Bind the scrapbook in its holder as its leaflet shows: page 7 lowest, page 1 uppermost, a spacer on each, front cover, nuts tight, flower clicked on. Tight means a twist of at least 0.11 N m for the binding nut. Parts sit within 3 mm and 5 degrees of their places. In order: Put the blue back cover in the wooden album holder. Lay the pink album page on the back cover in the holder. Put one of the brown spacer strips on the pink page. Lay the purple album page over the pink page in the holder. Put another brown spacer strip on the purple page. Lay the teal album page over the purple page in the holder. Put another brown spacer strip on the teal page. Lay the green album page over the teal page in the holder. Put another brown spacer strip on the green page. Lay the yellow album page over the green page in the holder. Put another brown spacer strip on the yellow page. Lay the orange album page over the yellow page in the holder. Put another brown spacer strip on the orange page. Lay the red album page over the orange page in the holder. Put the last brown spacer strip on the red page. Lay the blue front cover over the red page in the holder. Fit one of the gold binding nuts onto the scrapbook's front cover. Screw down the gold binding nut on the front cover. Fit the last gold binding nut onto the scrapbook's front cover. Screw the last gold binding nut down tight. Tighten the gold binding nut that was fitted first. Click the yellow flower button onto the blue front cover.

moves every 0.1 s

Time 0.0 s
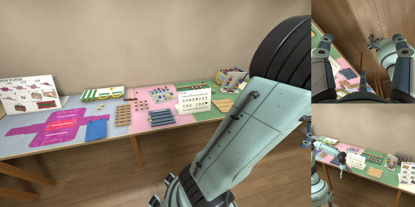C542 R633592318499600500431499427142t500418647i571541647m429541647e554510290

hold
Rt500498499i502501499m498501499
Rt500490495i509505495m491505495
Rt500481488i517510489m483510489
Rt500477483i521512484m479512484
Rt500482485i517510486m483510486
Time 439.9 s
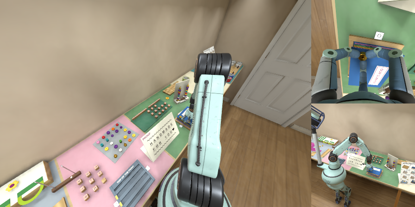C542 R567671385500600501463499593017t500483632i514508631m486508632e547536340

R500500499500560501500
R500500499500559501500
R500500499500559501500
R500500499501560501500
R500500499501560501500
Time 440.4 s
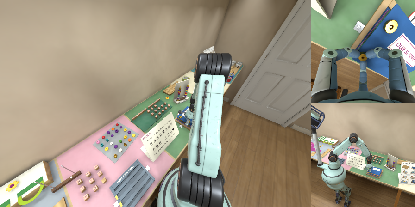C542 R567671385500600501568499574017t500483632i514508632m486508632e547536340

R499499499500559501500i496497498m505494496
R499500499500559501500
R499500500500559501500
R499500500500559500500
R499500500500560500500
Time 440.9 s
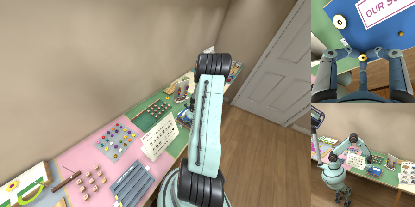C542 R567671385500600500596500473017t500483632i514508632m486508632e547536340

R499500500501559501500
R499500500501559501500
R499499500500560500500
R499499500500560500500
R499500500501559501500
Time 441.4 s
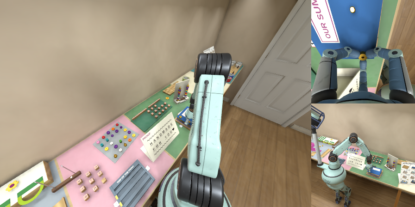C542 R567671384500600500517500402017t500483632i514507632m487508632e547536340

R500500500501555501500
R500500500500534500500
hold
R500499501500502500500
Rt500504498m504494496
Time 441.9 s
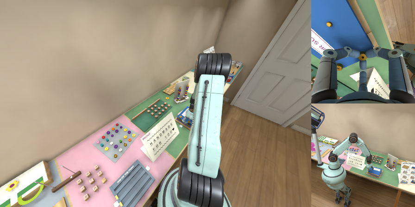C542 R567671384500600500476500403016t500483632i514507632m486508632e547536340

R500500501500499500500t500503498i497499498m503496497
R500500500500497500500t500501499i499499499m501499499
R500500500500491500500t500499500i501500500m499501500
R500500500500471499500t500497500i503501500m498502500
R500500500500451499500t500496500i503502500m497502500
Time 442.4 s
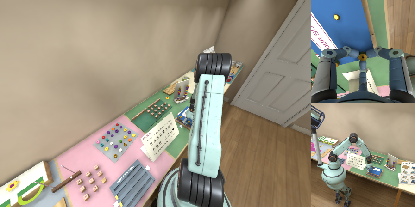C542 R567671384501600501507501400021t500480632i516508632m484509632e547536340

R499500500499443499500
R500500500499441499500t500499500i502501500m498501500
R500500500500440500500i502501500m498501500
R500500500500440500500
R500500500500440499500
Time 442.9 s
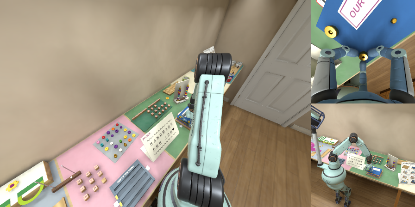C542 R567671384500600501592500461027t500479632i519510632m481510632e547536340

R500500500499441499500i500501500
R500500500499440499500
R500500500500440499500
R500500500500441499500
R500500500499440499500
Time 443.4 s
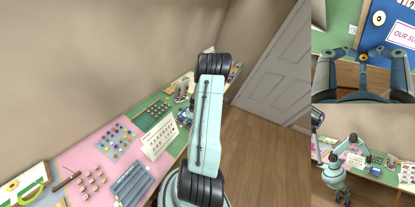C542 R567670384501600501575499566027t500479632i518511632m481511632e547536340

R500500500499440499500
R500500500499441500500
R500500500499441500500
R500500500500440499500
R500500500500440499500
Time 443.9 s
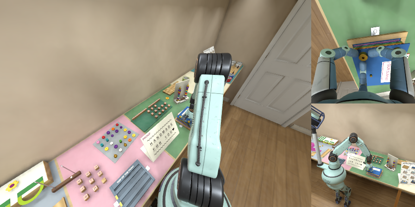C542 R567670384500600501473499596027t500479632i518511632m481511632e547536340

R500500500500441499500
R500500500499441499500
R500500500499440499500
R500500500500440499500
R500500500500441499500
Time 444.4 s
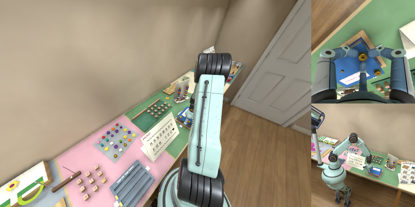C542 R567670384500600501402500519027t500479632i518511632m481511632e547536340

R500500500499440499500
R500500500499441499500
R500500500500440499500
R500500500500444499500
R500500500500465500500
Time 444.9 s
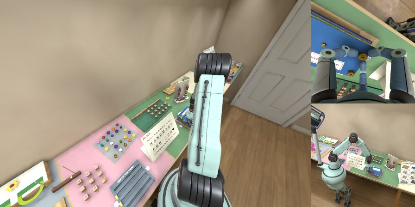C542 R567670384501600500435501424027t500479632i518511632m481511632e547536340

R500500500500488500500
R500500500500498500500
hold
hold
R500500500500501500500t500505500i496498500m504498500
R500500500500503500500
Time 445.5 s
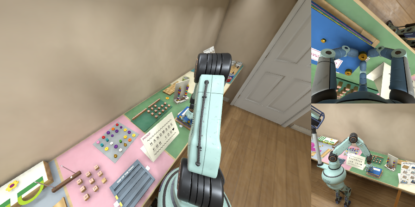C542 R567670384500600500438501422027t500479632i518511632m481511632e547536340

R500500500500505500500i496498500m504498500
R500500500500509500500t500498500i496498500m504498500
R500500500500528500500t500500499i498499499m502499499
R500500500500549501500t500503498i496498497m504498497
R500500500501558501500t500505498i495497496m505497496
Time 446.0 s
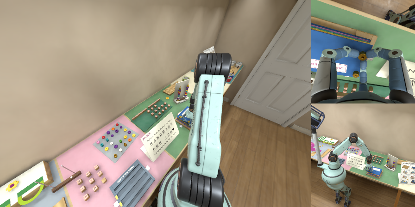C542 R567670384500600500416501445019t500481632i514508632m486509633e547536340

R500500500501559501500t500505498m505496496
R500500500500560501500i495497497
R500500500500560501500
R500500500500560501500
R500500500500559501500
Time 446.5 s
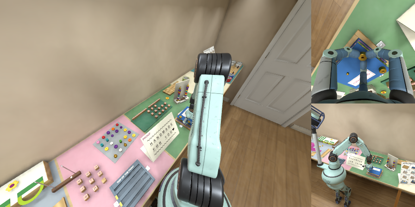C542 R567671384500600501414500550016t500483632i513508631m487509632e547536340

R500500499500560501500
R500500499501560501500
R500499500501560501500
R500499499500560501500
R500500499500559501500
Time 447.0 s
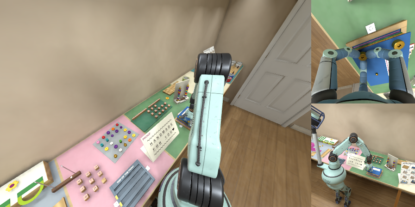C542 R567671384500600500519500598016t500483632i513508632m486509632e547536340

R500500499501559501500
R500500499501559501500
R500500499500559501500
R500499499500560501500
R499499499500560500500
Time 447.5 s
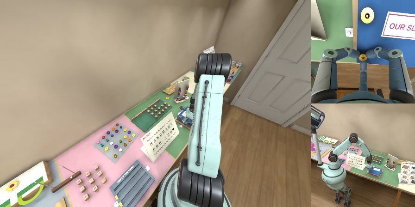C542 R567671384500600500596500527016t500483632i514508632m487509632e547536340

R499500499501560500500
R499500500501560501500i494498497m505495497
R499499500501560501500
R499500500500560501500
R499500500500560500500
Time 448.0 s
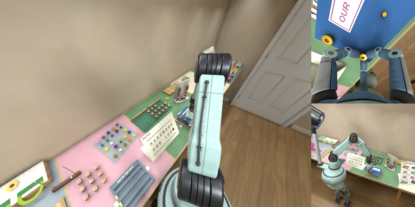C542 R567671384500600500567500425016t500484632i513509632m487509632e547536340

R499500500500560500500
R499499500501559501500
R500499500501556501500
R500500500500535500500
R499500500500513500500
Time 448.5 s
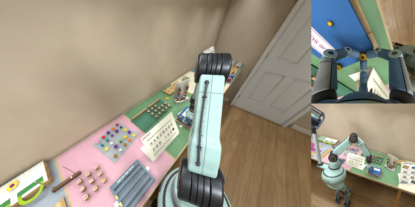C542 R567671384500600500476500403016t500483632i513508632m487509632e547536340

hold
hold
R500500500500497500500t500503498i496499497m503497497
R500500500500491499500t500501499i499499499m501499499
R500500500500473499500t500499500i501500500m499501500
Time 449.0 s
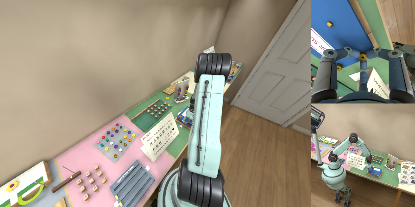C542 R567671384500600501480501402017t500483632i513509632m486509632e547536340

R499499500499455499500t500497500i503501500m498502500
R500500500499446499500t500496500i504502500m497502500
R500500501500445500500
R500500500500444500500t500499500m498501500
R500500500500445499500m498500500
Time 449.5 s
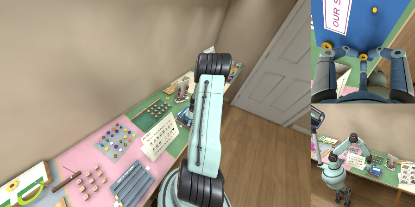C542 R567671384500600500569500427025t500479632i517511632m483511632e547536340

R500500500500445499500i501500500
R500500500499444499500
R500500500499444499500
R500500500500445500500
R500500500500444500500
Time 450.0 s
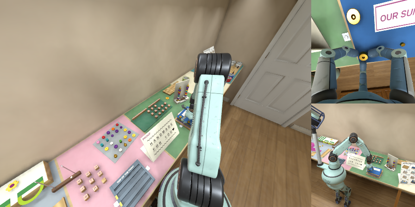C542 R567671384500600501598500521026t500479632i518511632m482511632e547536340

R500500500500444499500
R500500500499445499500
R500500500499444499500
R500500500500444499500
R500500500500445499500
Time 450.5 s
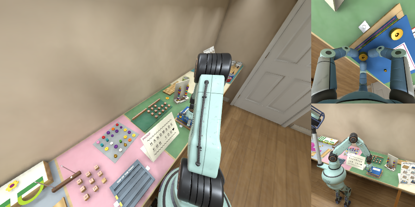C542 R567671384501600501530499595026t500479632i518511632m482511632e547536340

R500500500499445499500
R500500500499444499500
R500500500499445499500
R500500500499444499500
R500500500500445500500
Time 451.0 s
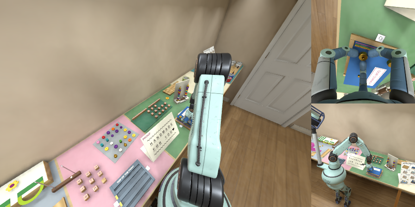C542 R567671384501600500434500575026t500479632i518511632m482511632e547536340

R500500500500445500500
R500500500500445499500
R500500500500445499500
R500500500499445499500
R500500500499445499500
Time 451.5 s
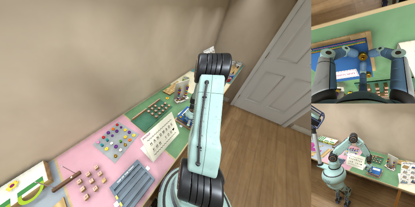C542 R567671384500600501400500491026t500479632i518511632m482511632e547536340

R500500500500445499500
R500500500500449499500
R500500500500468499500
R500500500500488500500
hold
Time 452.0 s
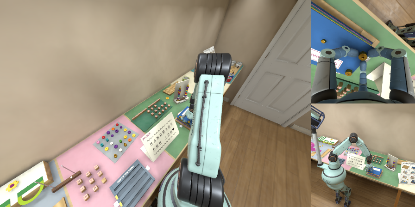C542 R567671384500600500438501422026t500479632i518511632m482511632e547536340

hold
Rt500505500i496498500m504498500
hold
Ri496498500m504498500
R500500500500501500500t500498500i496497500m504497500
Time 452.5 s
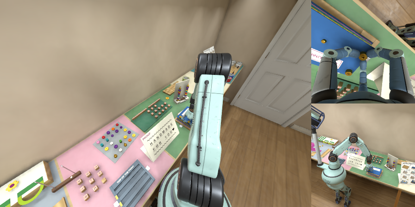C542 R567671384500600500437501422019t500483632i515509632m485509633e547536340

Rt500499500i501500500m500499500
Rt500506497i493495495m508495495
R500501500500501500500t500513493i485491488m516491487
R500501500500502500500t500516489i479488482m521488481
R500500500500504500500i480489483m520489482
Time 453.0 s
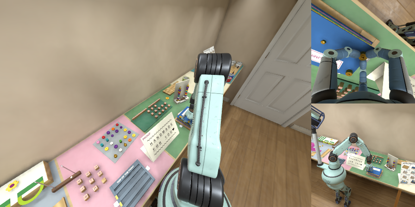C542 R567671384500600500436501423016t500484632i514508631m487508632e547536340

R500500500500506500500
R500500500500510500500
R500500500500516500500
R500500500500527501500
R500500500501536501500
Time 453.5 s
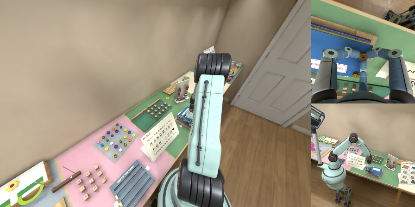C542 R567671384500600500413500450016t500484632i514508631m487508632e547536340

R500500500501541500500
R500500500500542500500
R500500500500542501500
R500500500501542501500
R500499500501543501500
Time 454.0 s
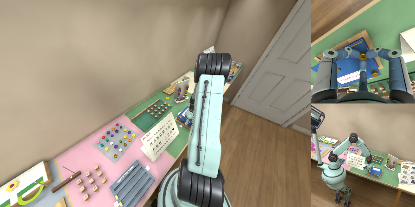C542 R567671384500600500402500518016t500484631i514508631m487508632e547536340

R500499500500542501500
R500500499500541501500
R500500499500541500500
R500499499500542500500
R500499500501542501500
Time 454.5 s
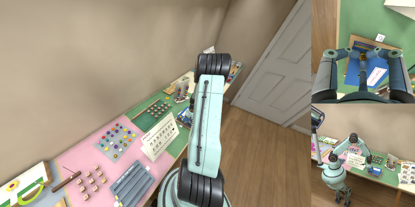C542 R567671384500600500450500586016t500484631i513508631m487508632e547536340

R500499500501542501500
R500499500500542500500
R499499500500542500500
R499499500501542500500
R500499499501542501500
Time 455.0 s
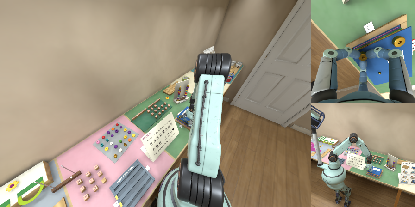C542 R567671384501600500526500596015t500484631i514508631m487508632e547536340

R500499499501542501500
R499500500500541500500
R499499500500542500500
R499499500501542501500
R500499500501542501500
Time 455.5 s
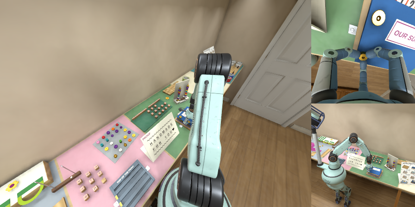C542 R567671384500600501587500550015t500484631i514508632m487508632e547536340

R500499500500542500500
R499499500500542500500
R499499500501542500500t500511492i483492487m515490487
R500499500501543501500t500510493i484493488m514490488
R500499500500543501500t500512491i482492486m516489486
